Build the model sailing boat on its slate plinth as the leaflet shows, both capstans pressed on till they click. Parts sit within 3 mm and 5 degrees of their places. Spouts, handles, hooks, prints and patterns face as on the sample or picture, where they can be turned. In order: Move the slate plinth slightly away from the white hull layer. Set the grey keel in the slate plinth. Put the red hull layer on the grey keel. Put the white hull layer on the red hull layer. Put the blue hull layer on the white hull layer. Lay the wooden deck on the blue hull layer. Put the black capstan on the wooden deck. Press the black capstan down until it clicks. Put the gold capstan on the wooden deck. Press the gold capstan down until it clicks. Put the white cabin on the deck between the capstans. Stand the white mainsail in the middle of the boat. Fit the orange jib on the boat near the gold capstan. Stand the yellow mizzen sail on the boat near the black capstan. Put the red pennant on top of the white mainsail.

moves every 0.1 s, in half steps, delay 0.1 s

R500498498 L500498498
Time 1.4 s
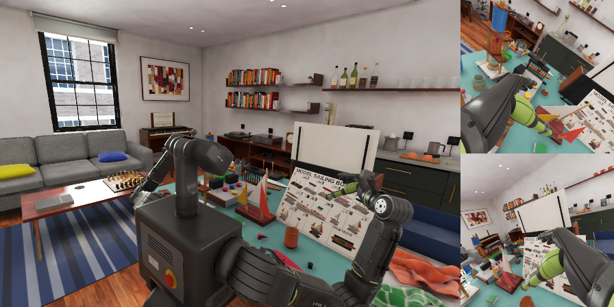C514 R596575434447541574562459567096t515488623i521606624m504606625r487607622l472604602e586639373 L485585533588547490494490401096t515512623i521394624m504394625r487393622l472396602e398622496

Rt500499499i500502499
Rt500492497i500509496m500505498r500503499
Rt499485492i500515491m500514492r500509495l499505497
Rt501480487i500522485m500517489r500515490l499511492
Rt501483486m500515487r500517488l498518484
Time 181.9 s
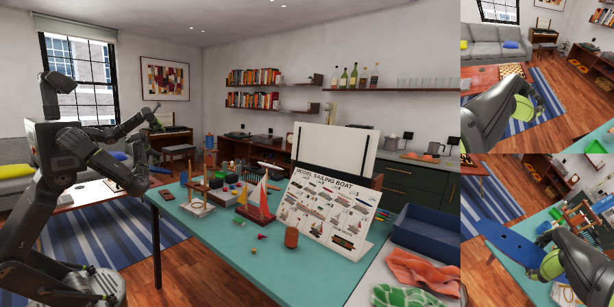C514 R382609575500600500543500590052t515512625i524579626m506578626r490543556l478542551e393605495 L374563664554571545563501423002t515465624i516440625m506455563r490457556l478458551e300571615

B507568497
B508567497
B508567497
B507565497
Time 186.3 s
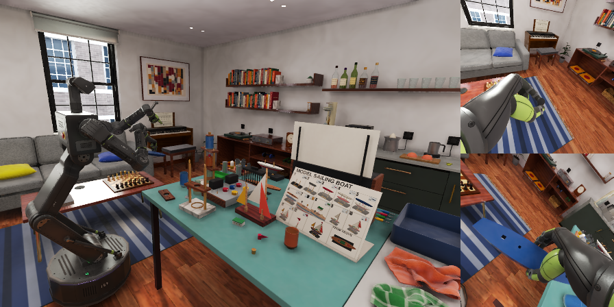C514 R350608665500600501545499589052t514512624i524579626m506579626r490543556l478542551e358605591 L345562755555571544561501421002t515465624i516440625m506455563r490457556l478458551e266573710

B544499500
B546500500
B548500500
B549499500
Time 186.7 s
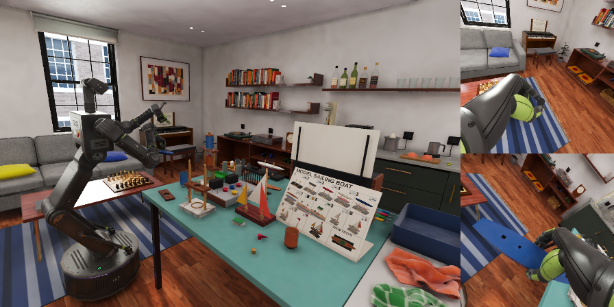C514 R364608679500600501546499589052t514512624i524579626m506579626r490543556l478542551e371605605 L359562768555571544561501421002t515465624i516440625m506455563r490457556l478458551e279573724

B550499500
B552499500
B553499500
Rt503522497 B555499500
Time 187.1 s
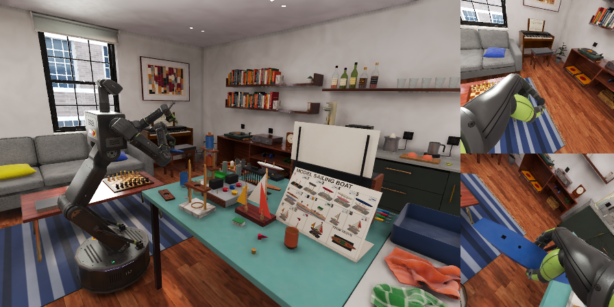C514 R379608695500600501546499589052t514512624i524579626m506579626r490543556l478542551e386605621 L374562784555571544561501421002t515465624i516440625m506455563r490457556l478458551e294573740

B555499499
B557499499
B558499500
Lt501489497i503515495 B557499500
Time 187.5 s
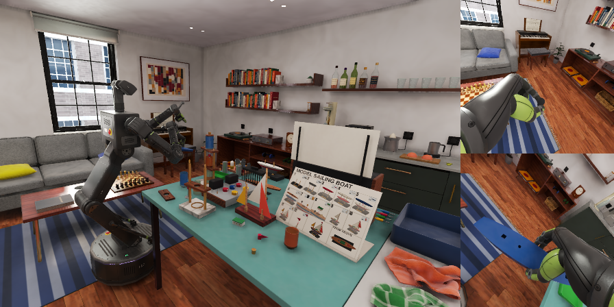C514 R396608712500600501546499589052t516512625i524579626m506578626r490543556l478542551e403605638 L391562802555571544561501421002t515465624i516440625m506455563r490457556l478458551e311573758

B559499500
B559499500
B560499500
B560499499
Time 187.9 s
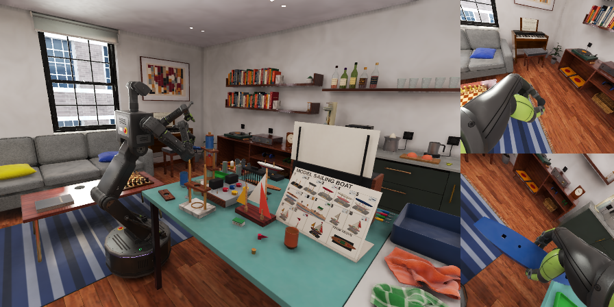C514 R413608731500600501546499589052t516512625i524579626m506578626r490543556l478542551e421605657 L408562820555571544561501421003t515467624i517442625m506455563r490457556l478458551e329573776

Lt501487495i501513495 B561499499
Rt500522497 B561499500
B561499500
B560499500
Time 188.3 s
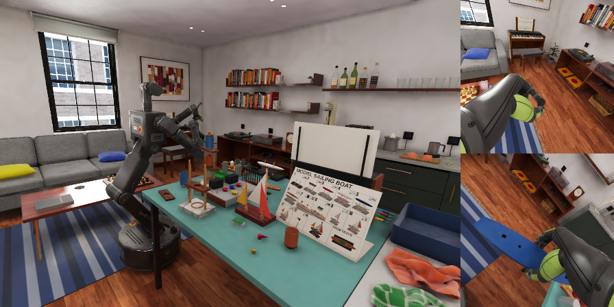C514 R432608750500600501546499589052t516512625i524579626m506578626r490543556l478542551e439605676 L427562839555571544561501421003t515467624i516442625m506455563r490457556l478458551e347573796

B560499500
B560499500
B560499500
B560499500
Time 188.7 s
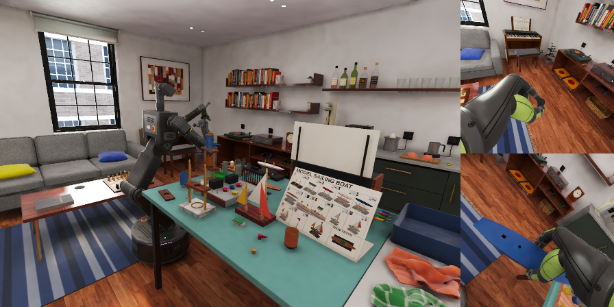C514 R450608769500600501546499589052t515512625i524579626m506578626r490543556l478542551e457605695 L445562858555571544561501421003t515467624i516442625m506455563r490457556l478458551e365573814

B559499499
B557499499
B557499500
B555499500
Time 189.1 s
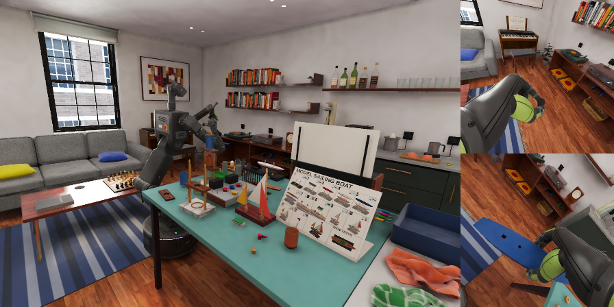C514 R468608788500600501546499589052t515512625i524579626m506578626r490543556l478542551e475605713 L463562877555571544561501421003t515467624i516442625m506455563r490457556l478458551e383573833

B555499500
B554500500
B552500500
B551499500
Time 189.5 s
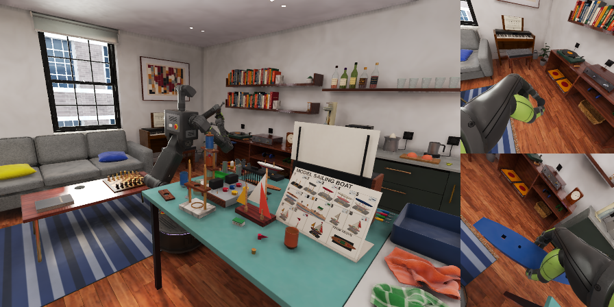C514 R485608805500600501546499589052t515512625i524579626m506578626r490543556l478542551e492605731 L480562894555571544561502421003t515467624i516442625m506455563r490457556l478458551e400573851

B549499500
B547499499
Lt502487496 B547499499
B545499500
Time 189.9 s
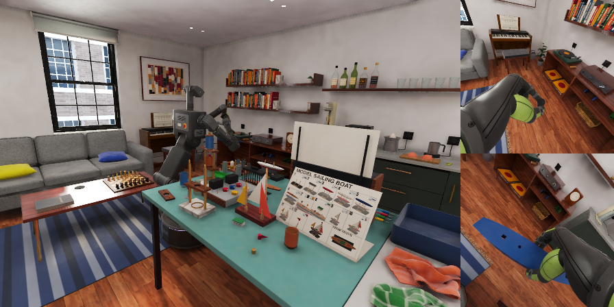C514 R500608821500600501546499589052t515512625i524579626m506578626r490543556l478542551e507605746 L495562910556571544561501421003t515467624i516442625m506455563r490457556l478458551e415573866

B543499500
B540499500
B539500500
B537500500
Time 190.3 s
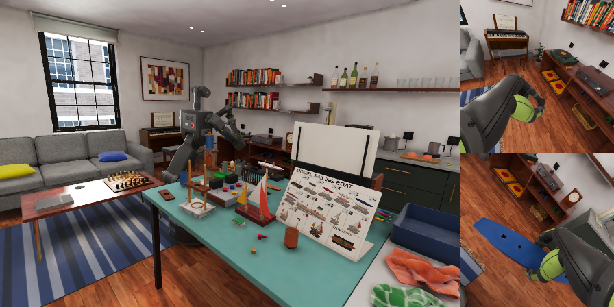C514 R513608834500600501546499589052t515512625i524579626m506578626r490543556l478542551e520605760 L508563924555571544561501420003t515467624i516442625m506455563r490457556l478458551e428573880

B535499500
B533499500
B530500500
B528500500
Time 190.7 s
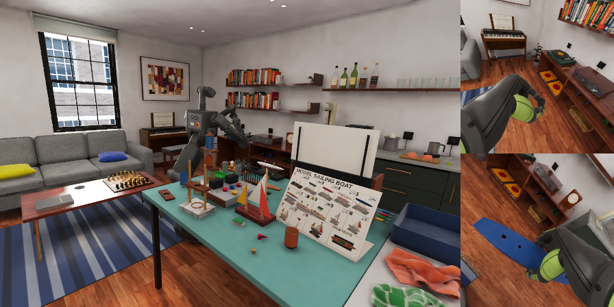C514 R524608845500600501546499589052t515512625i524579626m506578626r490543556l478542551e531605771 L519563935555571544561501421003t515467624i516442625m506455563r490457556l478458551e439573891

B526499500
B523499500
B521500499
B519500499
